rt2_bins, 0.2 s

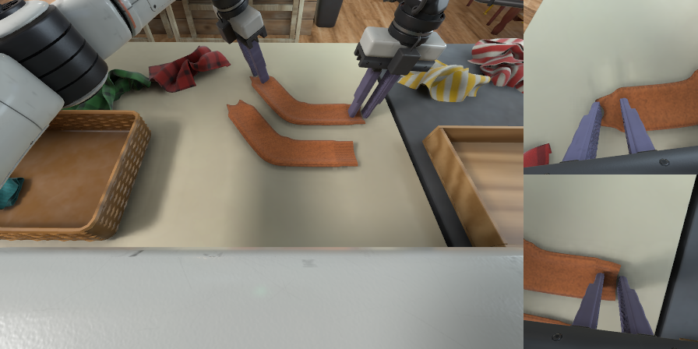R 513 -232 795, 0 7 -100, -1 -100 -7, 22. L 652 5 796, 13 -30 -94, -84 -54 6, 30. Base. Head 0 60. Camera 136 0 1145, 50 0 -87, 0 -100 0

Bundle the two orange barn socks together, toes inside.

0 128 130 128 135 127 128 221 125 126 128 125 133 128 216 128 128 128 128 128
